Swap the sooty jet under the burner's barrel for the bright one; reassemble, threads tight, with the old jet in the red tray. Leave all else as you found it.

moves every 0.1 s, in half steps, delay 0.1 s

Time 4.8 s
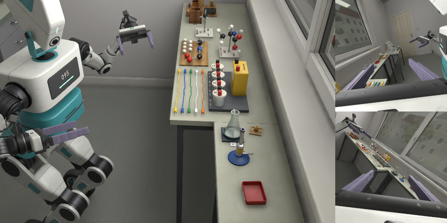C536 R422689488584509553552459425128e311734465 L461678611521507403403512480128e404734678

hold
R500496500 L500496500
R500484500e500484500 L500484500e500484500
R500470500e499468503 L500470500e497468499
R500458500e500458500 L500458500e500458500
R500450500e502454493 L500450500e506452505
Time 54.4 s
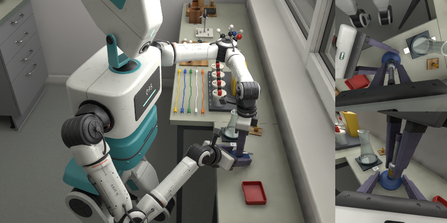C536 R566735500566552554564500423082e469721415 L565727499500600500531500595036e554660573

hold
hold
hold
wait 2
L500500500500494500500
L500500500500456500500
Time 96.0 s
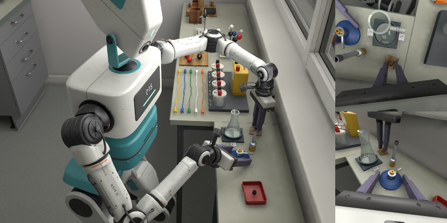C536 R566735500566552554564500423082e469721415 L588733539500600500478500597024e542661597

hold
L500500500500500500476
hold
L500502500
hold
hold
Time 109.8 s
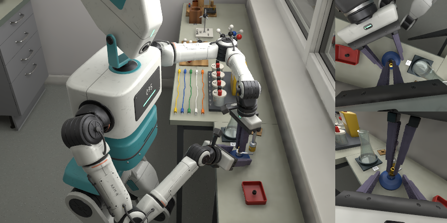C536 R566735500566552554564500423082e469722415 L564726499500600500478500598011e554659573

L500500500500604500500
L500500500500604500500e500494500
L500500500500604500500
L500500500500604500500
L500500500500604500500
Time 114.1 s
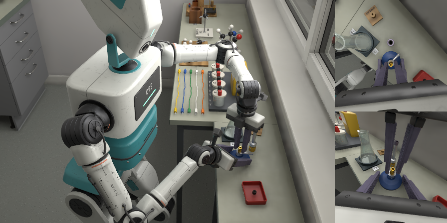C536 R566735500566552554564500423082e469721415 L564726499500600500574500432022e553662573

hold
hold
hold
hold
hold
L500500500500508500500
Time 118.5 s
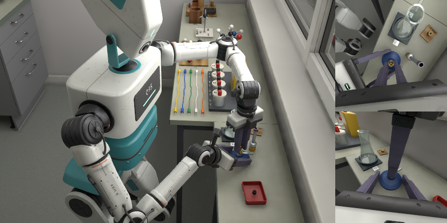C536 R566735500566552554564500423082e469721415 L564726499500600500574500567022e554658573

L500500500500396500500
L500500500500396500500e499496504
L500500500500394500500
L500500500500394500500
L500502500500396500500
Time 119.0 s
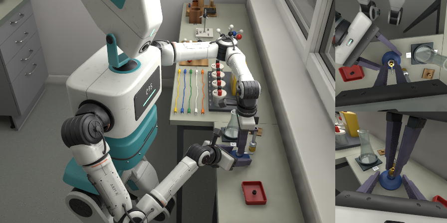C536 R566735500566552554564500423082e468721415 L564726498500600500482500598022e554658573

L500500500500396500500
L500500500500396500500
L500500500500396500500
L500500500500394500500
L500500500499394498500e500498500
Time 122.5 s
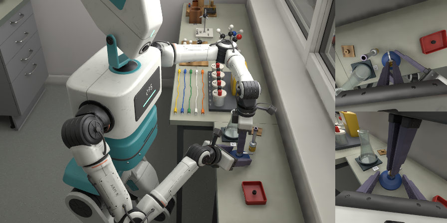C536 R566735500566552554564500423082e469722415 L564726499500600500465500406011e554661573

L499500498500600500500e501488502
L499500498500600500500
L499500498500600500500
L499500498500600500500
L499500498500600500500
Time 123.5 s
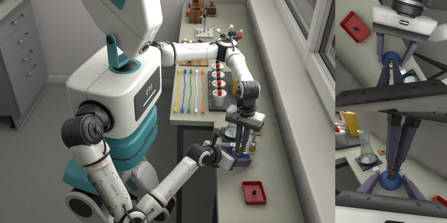C536 R566735500566552554564500423082e469722415 L564726499500600500424500565011e554659573

L499500498500600500500
L499500498500598500500
L499500498501584502500e501490502
L499500498501570502500
L499500498500556500500
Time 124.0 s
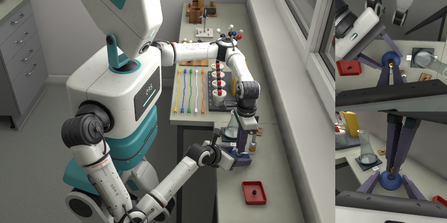C536 R566735500566552554564500423082e469722415 L564726499500600500501500600011e554658573

L500500500500542500500
L500500500498524501500
L500500500500510500500
hold
hold
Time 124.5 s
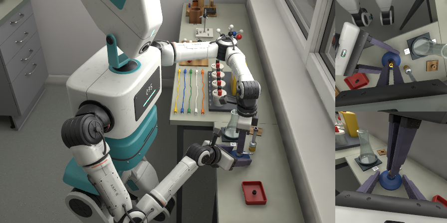C536 R566735500566552554563500422082e468722415 L564726499500600500527500596012e554658573

L499500498500500500513
hold
hold
hold
hold
hold
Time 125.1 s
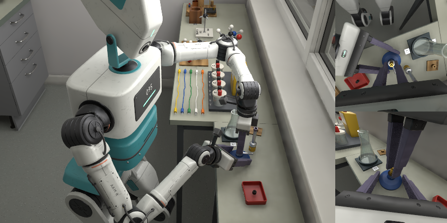C536 R566735500566552554564500423082e469722415 L564726498500600500527500596025e554658573

L501494502
L501486502
L500476500500492500500
L500468500500476500500
L503454501500466500500
L508440506500462500500
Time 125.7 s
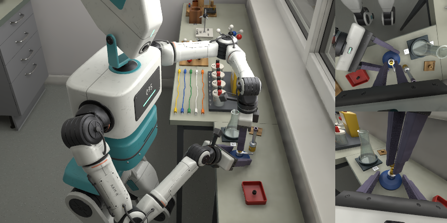C536 R566735500566552554564500423082e469722415 L564720499500600500515500599025e554655573

L517432514500462500521
L529430526500462500500
L543446537500462500500
L554476544500462500500
L551500541500464500500
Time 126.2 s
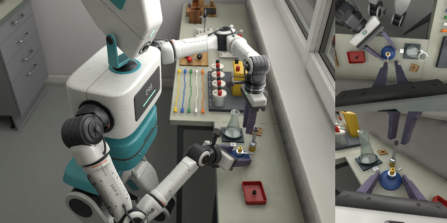C536 R566735500566552554564500423082e469722415 L572704505500600500478500598031e552649577

L537510530500464500500
L520510517500454500500
L508506506502440499500
L500502500502432499500
L498500501500428500500e499492503
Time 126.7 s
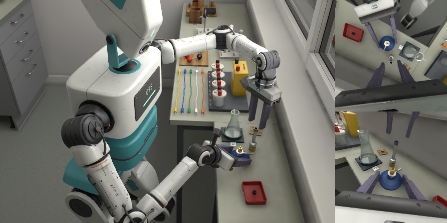C536 R566735500566552554564500423082e469722415 L579705511500600500436499577046e552650579

L500500500499428498500
L500500500499428498500
L500500500500444500500
L500500500500474500500
hold
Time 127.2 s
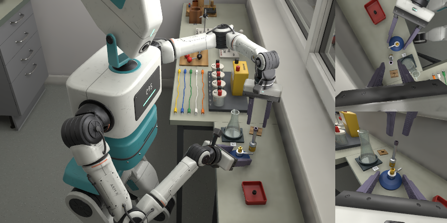C536 R566735500566552554564500423082e468721415 L579705511500600500404500528046e551649580

hold
hold
hold
L500518500
L500538500
L501558502
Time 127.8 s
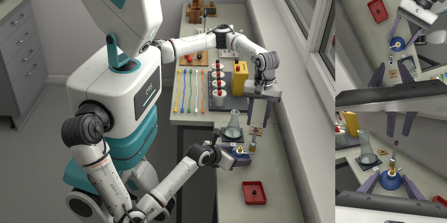C536 R566735500566552554564500423082e468721415 L579708511500600500404500527046e551650580

L501572502
L500574500
L500570500
L500564500
L501558502
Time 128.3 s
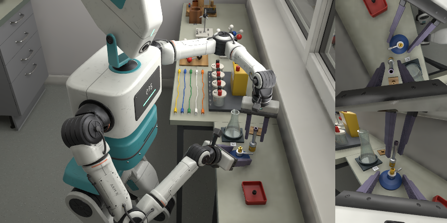C536 R566735500566552554564500423082e468721415 L579727511500600500404500527046e551659580

L500542500
L500528500
L500514500
L500504500
hold
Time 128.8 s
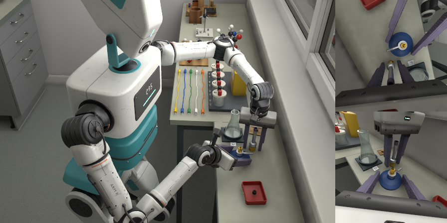C536 R566735500566552554564500423082e468721415 L579736511500600500404500527046e551662580

L500500500500500500460
L500500500500500500460
L500500500500500500460
hold
L500500500500500500460
L500500500500500500474
hold
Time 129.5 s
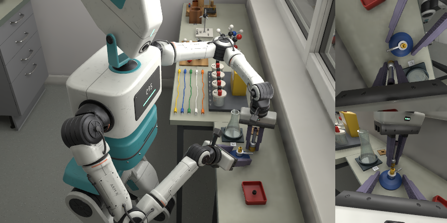C536 R566735500566552554564500423082e468721415 L579736511500600500404500527026e551662580

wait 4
L500488500
L500472500498496501500e502482499
L497454497498484501500
L489442491501470502500
L477434480501464502500
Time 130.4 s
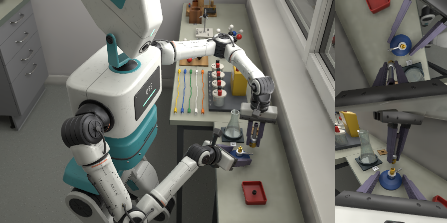C536 R566735500566552554564500423082e468721415 L578727510500600500401500515026e551657580

L463434470500462500500
L450460461502462499500
L446490454500462500500
L456506461500462500500
L472510477501460502500
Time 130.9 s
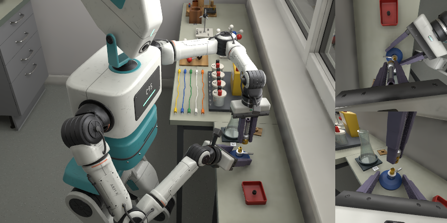C536 R566735500566552554564500423082e468721415 L566718500501600500402501479026e554654574

L488508489499442503500
L496502495498424501500
L500500500500416500500e501494502
L501500502500414500500
L501498502500414500500
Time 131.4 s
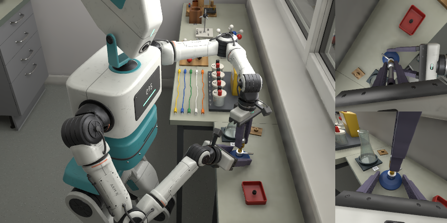C536 R566735500566552554564500423082e469721415 L565719499500600500439499421026e554654573

L500498500500420500500
L500500500502450499500
hold
L500500500500498500500
hold
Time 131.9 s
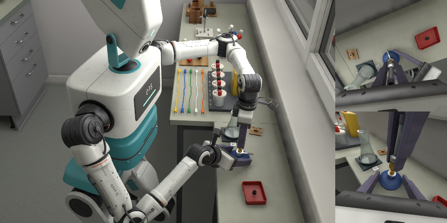C536 R566735500566552554564500423082e469721415 L565719499500600500473500404026e554654573

hold
L498502501
L499508503
L501514502
L500518500
L500518500
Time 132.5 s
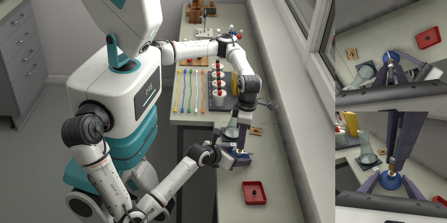C536 R566735500566552554564500423082e468721415 L564722499500600500473500404026e554656573

L500518500
L500516500
L500512500
L500506500
hold
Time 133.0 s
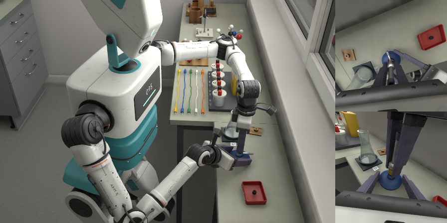C536 R566735500566552554564500423082e469721415 L564726499500600500473500404026e554657573

hold
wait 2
L500502500500542500500
L500502500500584500500
L500500500500598500500
L500500500500598500500e501490502
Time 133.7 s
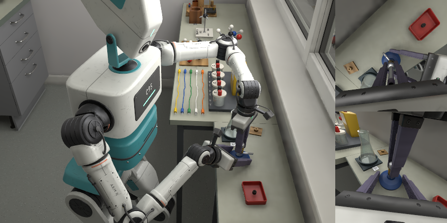C536 R566735500566552554564500423082e469721415 L564726499500600500430500429026e554657573

L500500500500598500500
L500500500500598500500
L500500500498598501500
L500500500498598501500
L500500500500600500500
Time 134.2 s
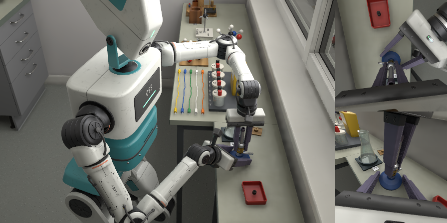C536 R566735500566552554564500423082e469722415 L564726499500600500400500505026e554657573

L500500500500600500500
L500500500500598500500e500494500
L500500500500592500510
L500500500500558500509
L500500500500522500500
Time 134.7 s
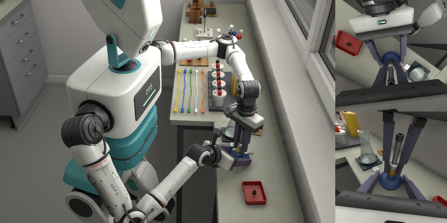C536 R566735500566552554564500423082e469721415 L564726499500600500443500582026e554656573

L500500500500506500500
hold
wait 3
L500498500
L500496500500492500500
L500496500500456500500
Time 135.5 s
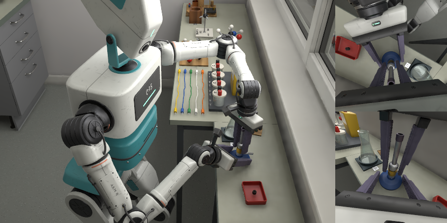C536 R566735500566552554564500423082e469721415 L564726499500600500443500582035e554656573

L500496500500418500500
L500498500500400500500
L500498500500396500500
L500498500500396500500e500496500
L500496500500396500500
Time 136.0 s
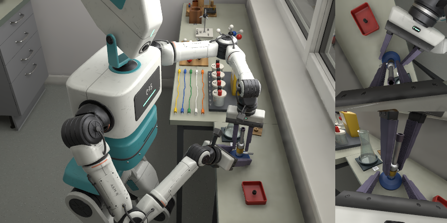C536 R566735500566552554564500423082e468721415 L564725499500600500400500506035e554656573

L500496500500396500500
L500498500500396500500
L500496500500396500500
L500496500500396500500e501492497
L500496500500396500500
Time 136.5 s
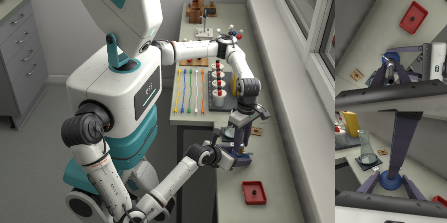C536 R566735500566552554564500423082e469722415 L564724499500600500441500419035e554656573

L500496500500398500500
L500496500500398500500
L500498500500396500500
L500498500500396500500
L500496500501396502500
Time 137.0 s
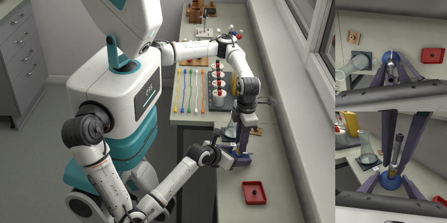C536 R566735500566552554564500423082e469722415 L564723499500600499535499406035e554656574

L500496500501396502500
L500498500500396500500e500494500
L500498500502396499500
L500496500500404500500
L500498500500442500500
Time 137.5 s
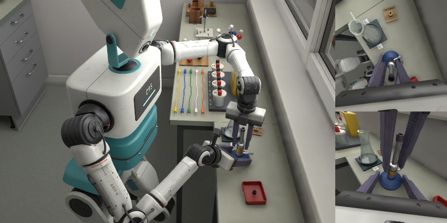C536 R566735500566552554564500423082e469721415 L564722499500600500597500477035e554655573

L501500502500480500500
hold
L500500500500500500465
hold
hold
hold
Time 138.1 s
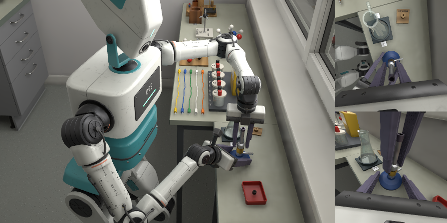C536 R566735500566552554564500423082e469721415 L564722499500600500599500486027e554655573

hold
hold
L500500500500508500500
L500500500500546500500
L500500500500588500500
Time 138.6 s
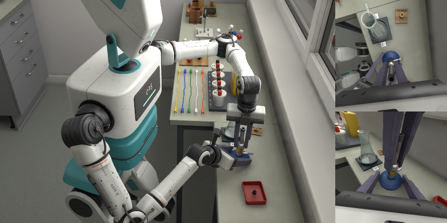C536 R566735500566552554564500423082e469721415 L564722499500600500596500471026e554655573

L500500500500604500500
L500500500500608500500
L500500500500608500500e501492502
L498500501500608500500
L498500501500608500500
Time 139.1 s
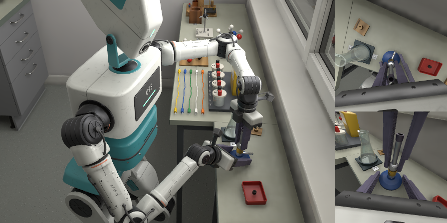C536 R566735500566552554564500423082e469722415 L565722499500600500525500403026e554655573

L498500501500608500500
L498500501500608500500
L498500501500608500500
L498500501500608500500
L498500501500608500500
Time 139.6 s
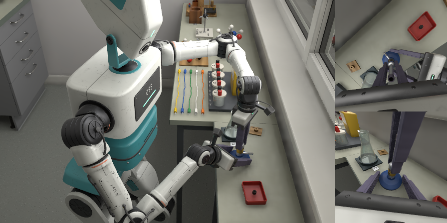C536 R566735500566552554564500423082e469722415 L564722499500600500429500429026e554655573

L498500501500608500500e500496500
L498500501500608500500
L500500500500608500500
L500500500500608500500
L500500500500608500500
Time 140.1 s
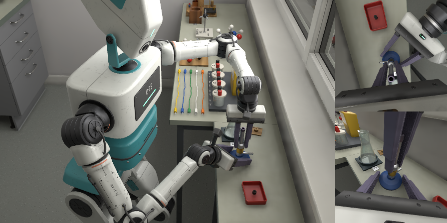C536 R566735500566552554564500423082e469721415 L564722499500600500403500525026e554655573

L501500502500608500500
L501500502500608500500e501492502
L500500500500608500500
L500500500500608500500
L500500500500608500500
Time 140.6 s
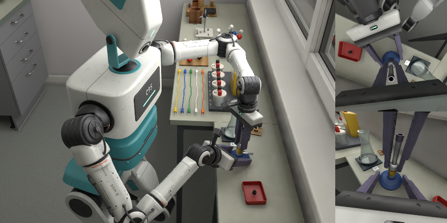C536 R566735500566552554564500423082e469722415 L564722499500600500462500593026e554655573

L500500500500608500500
L500500500500608500500
L500500500500608500500
L500500500500610500500e501492502
L500500500500610500500
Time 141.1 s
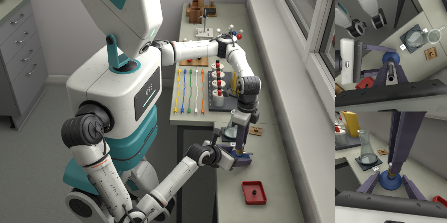C536 R566735500566552554564500423082e469721415 L564722499500600500569500572026e554655573

L500500500500600500510
L500500500500564500509
L500500500500526500500
hold
hold
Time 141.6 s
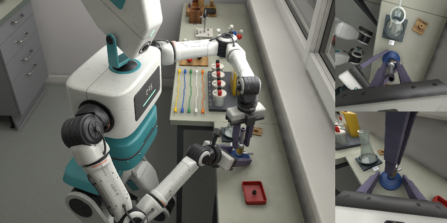C536 R566735500566552554564500423082e469721415 L564722499500600500596500530036e554655573

hold
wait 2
L500500500500454500500
L500500500500408500500
L500500500500392500500
L500500500500392500500
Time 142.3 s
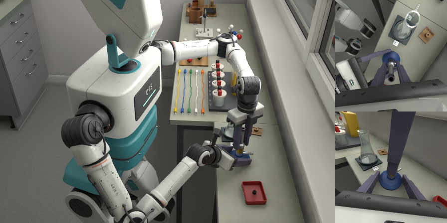C536 R566735500566552554564500423082e469721415 L564722499500600500573500568035e554655573

L499500498500392500500
L499500498500392500500e501494502
L500500500500392500500
L500500500500392500500
L500500500500390500500
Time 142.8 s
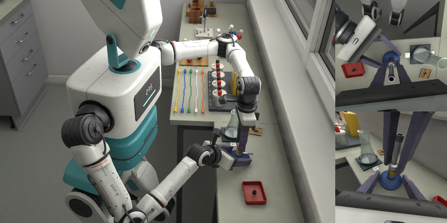C536 R566735500566552554564500423082e469722415 L564722499500600500488500599035e554655573

L500500500500392500500
L500500500500392500500
L502500499500392500500
L502500499500392500500e499498504
L500500500500392500500
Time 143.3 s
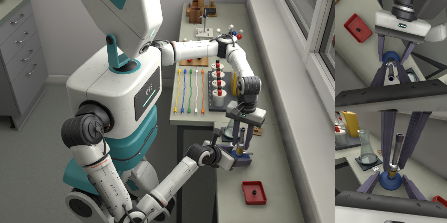C536 R566735500566552554564500423082e469721415 L564722499500600500405500530035e554655573

L498500501500392500500
L500502500500392500500
L500502500500392500500e500498500
L500500500500392500500
L500498500500392500500
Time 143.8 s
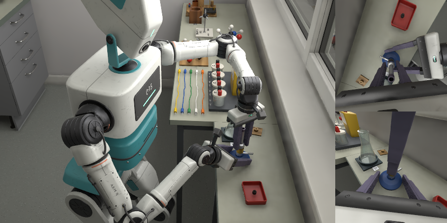C536 R566735500566552554564500423082e469721415 L564722499499600500419499441035e554655573

L500500500500392500500
L500502500502392499500
L500500500502392499500e501494497
L500500500500390500500
L500500500500390500500
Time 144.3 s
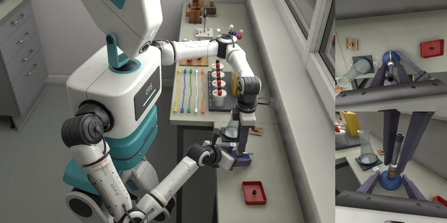C536 R566735500566552554564500423082e469721415 L564722499500600500520500402035e554655573

L500500500500392500500
L500500500500392500500
L500500500500392500500
L500500500500400500500e501492502
L500500500500438500500
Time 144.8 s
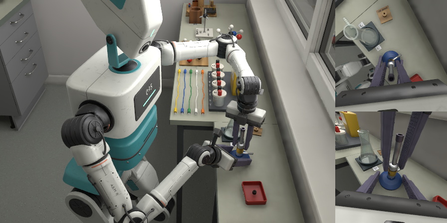C536 R566735500566552554564500423082e469721415 L564722499500600500591500458035e554656573

hold
hold
L500500500500500500465
hold
hold
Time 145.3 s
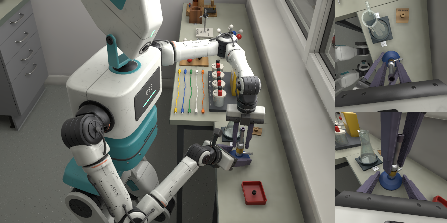C536 R566735500566552554564500423082e469722415 L564722499500600500599500485027e554655573

hold
L500500500501508502500
L500500500500546500500
L500500500500586500500
L500500500500604500500
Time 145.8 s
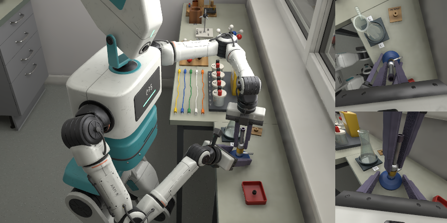C536 R566735500566552554564500423082e469722415 L564722499500600500588500452026e554655573

L500500500500608500500
L500500500500608500500
L500500500500608500500
L500500500500608500500
L500500500500608500500e500496500
